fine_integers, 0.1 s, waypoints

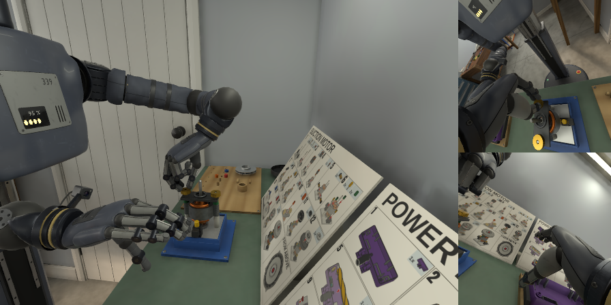R 414 -124 126, 76 11 -64, 65 -3 76, 96, tips 15 -12 123, 21 106 124, 4 106 125, -13 107 122, -28 104 102. L 387 80 142, 0 1 -100, 92 38 0, 6, tips 14 -37 124, 23 -56 124, 8 -62 126, -10 -40 60, -21 -39 54. Base. Camera 561 -421 372, -12 95 -28, 99 12 -1
41370,-12402,12601,17209,17563,9130,9600,1496,-1207,12305,2111,10569,12422,395,10636,12531,-1255,10674,12161,-2816,10439,10221,38683,8026,14157,-17441,-26068,-121,649,1366,-3715,12370,2307,-5569,12415,790,-6159,12582,-977,-3967,5987,-2099,-3923,5431,0,0,0

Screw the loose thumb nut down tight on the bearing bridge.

41364,-12431,12596,17211,17558,9129,9600,1492,-1200,12307,2112,10562,12425,393,10631,12533,-1256,10666,12164,-2816,10434,10224,38773,7892,14383,-9995,-29790,-86,0,1628,-4621,12018,2257,-5415,12313,637,-5458,12284,-984,-4026,5808,-2095,-3972,5228,-5,1,-7
